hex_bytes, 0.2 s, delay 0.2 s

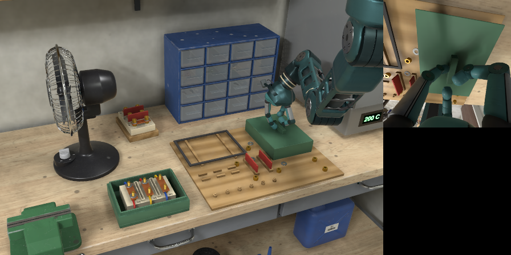R 305 758 1246, 0 100 0, 100 0 -1, 11, tips 0 -3 154, 17 10 112, -17 10 113. Base. Camera 833, 1 53 85, 100 -2 0

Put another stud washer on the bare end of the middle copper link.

85C893800800800800EE28008157F1800800800800800800800800800
